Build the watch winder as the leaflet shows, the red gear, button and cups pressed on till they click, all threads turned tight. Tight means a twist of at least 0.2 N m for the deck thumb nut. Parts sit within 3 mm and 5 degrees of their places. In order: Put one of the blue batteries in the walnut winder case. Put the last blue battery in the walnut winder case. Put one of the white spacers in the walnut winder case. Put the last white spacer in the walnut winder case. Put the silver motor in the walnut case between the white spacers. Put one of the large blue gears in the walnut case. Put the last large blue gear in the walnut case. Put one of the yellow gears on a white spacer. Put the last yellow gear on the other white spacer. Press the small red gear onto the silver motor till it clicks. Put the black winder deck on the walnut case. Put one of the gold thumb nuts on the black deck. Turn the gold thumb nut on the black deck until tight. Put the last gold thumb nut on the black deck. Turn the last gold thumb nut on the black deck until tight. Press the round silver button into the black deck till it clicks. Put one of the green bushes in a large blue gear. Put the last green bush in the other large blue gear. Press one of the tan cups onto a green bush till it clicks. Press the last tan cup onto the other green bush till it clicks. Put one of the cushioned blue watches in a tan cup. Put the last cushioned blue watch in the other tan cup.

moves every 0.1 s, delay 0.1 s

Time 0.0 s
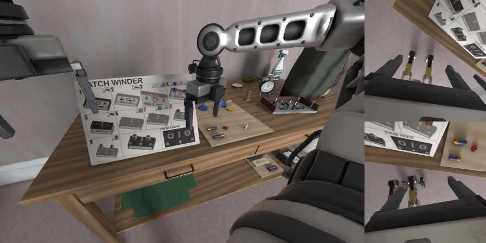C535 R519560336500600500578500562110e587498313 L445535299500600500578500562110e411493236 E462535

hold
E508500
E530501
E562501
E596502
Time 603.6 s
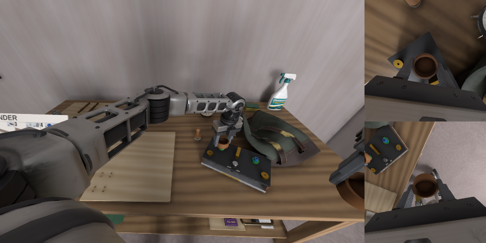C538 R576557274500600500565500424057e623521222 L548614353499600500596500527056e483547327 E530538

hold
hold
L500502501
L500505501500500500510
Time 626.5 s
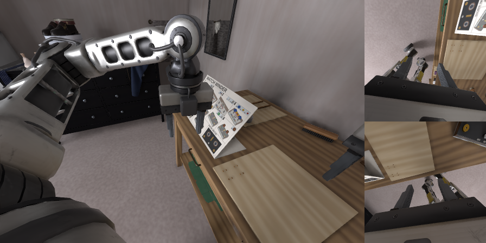C538 R576561275500600499534499406063e623522218 L504561315501600500598499518063e438522331 E530538

B500500587
B500500585
B500500584
B500500582
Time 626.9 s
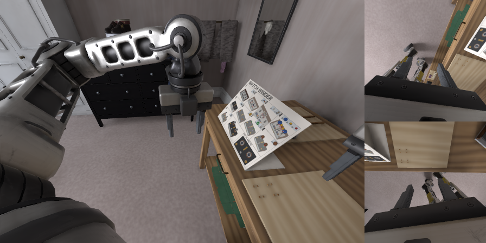C538 R576561275500600499534499406063e623522218 L504561315501600500598499518063e438522331 E530538

B500500581
B500500578
B500500576
B500500573
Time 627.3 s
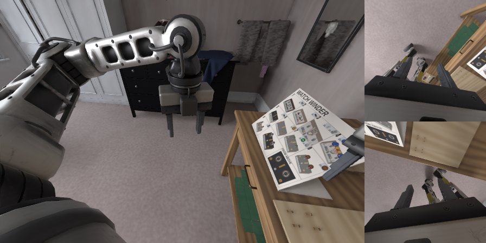C538 R576561275500600499534499406063e623522218 L504561315501600500598499518063e438522331 E530538

B500500570
B500500567
B500500564
B500500560
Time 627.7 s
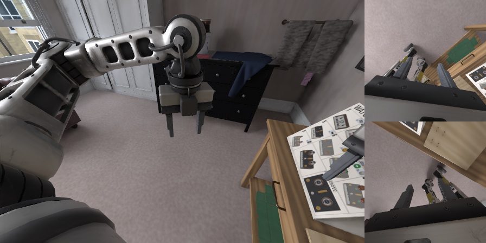C538 R576561275500600499534499406063e623522219 L504561315501600500598499518063e437522330 E530538

B500500556
L501500500 B500500552
B500500548
B500500544
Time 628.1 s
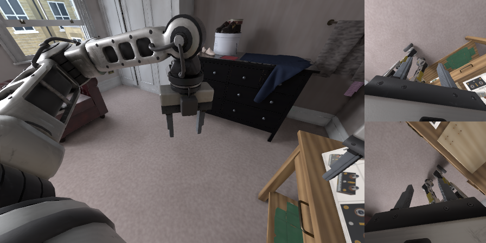C538 R576561275500600499534499406063e623522220 L504561315501600500598499518063e437522330 E530538

B500500540
R500500499 B500500535
B500500530
B500500525
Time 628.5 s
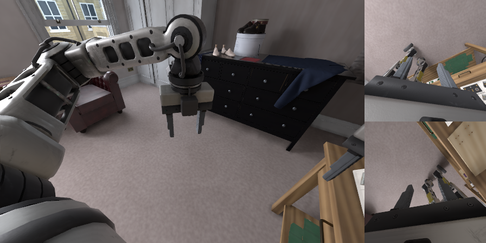C538 R576561274500600499534499406063e623522220 L504561315501600500598499518063e436522330 E530538

B500500520
B500500515
L501500500 B500500510
B500500505
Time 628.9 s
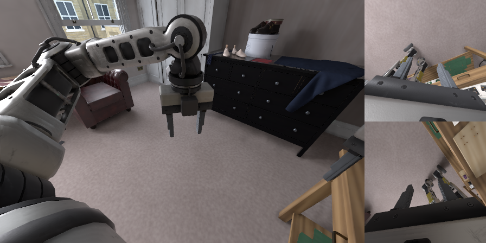C538 R576561274500600499534499406063e623522221 L504561315501600500598499518063e435522329 E530538

B504500500
B512500496
B524500492
B536500488
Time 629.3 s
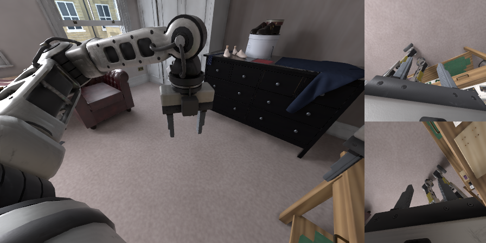C538 R576561274500600500534500406063e623522221 L505561315501600500598499518063e435522328 E530538

B547500484
B555499482
B561499480
R501500500 B564498478
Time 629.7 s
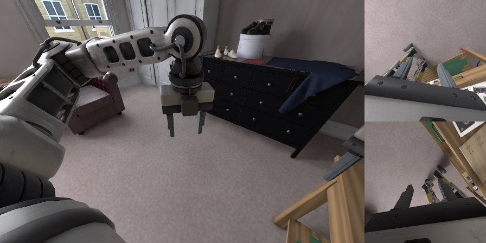C538 R576561274500600500534500406063e621522220 L505561315501600500598499518063e433522326 E530538

B565498477
B564499478
B561499479
R500500500 B555499481
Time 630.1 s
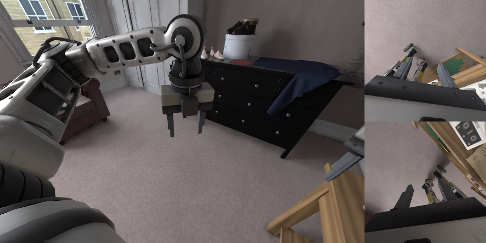C538 R576561274500600499534500406063e621522219 L505561315500600500598500518063e432522326 E530538

B547499484
B538500487
B527500491
B515500495
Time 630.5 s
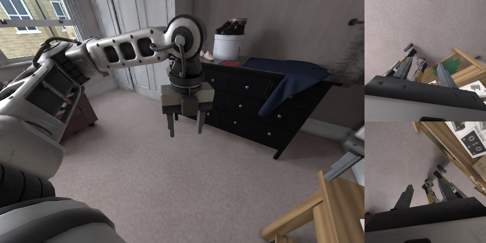C538 R577561274500600499535499406063e622522220 L504562315500600500598500518063e434522327 E530538

B505500498
B504500500
B510500500
B518500500
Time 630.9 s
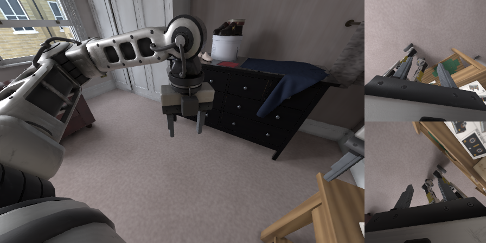C538 R577561274500600500534500406063e623522222 L505561315501600500598499518063e435522329 E530538

R501501502 B524500500
B530500500
B536500500
B541500499
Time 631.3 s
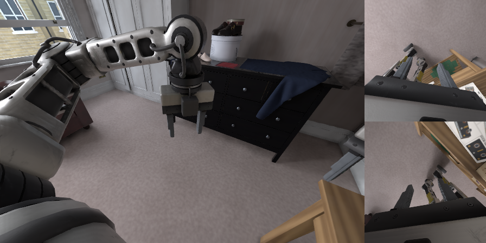C538 R577561274500600500534500406063e622522220 L505561315501600500598499518063e434522328 E530538

B546500499
B550500499
B555500500
B559500500
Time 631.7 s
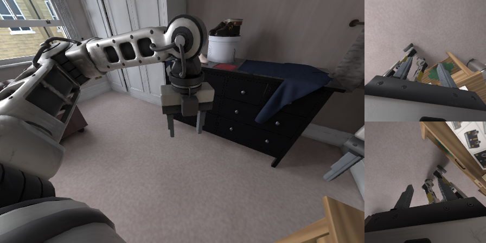C538 R577561274500600500534500406063e622522219 L505561315501600500598499518063e434522327 E530538

B562500500
B565500499
B568500499
B571500499
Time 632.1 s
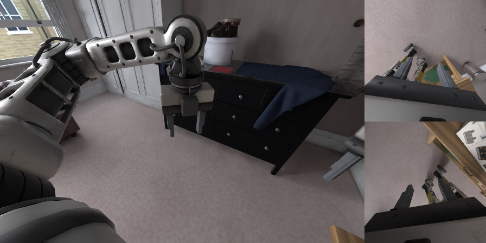C538 R577561274500600500534500406063e621522219 L505561315501600500598499518063e433522326 E530538

B572500500
B573500500
B574500499
B574500499
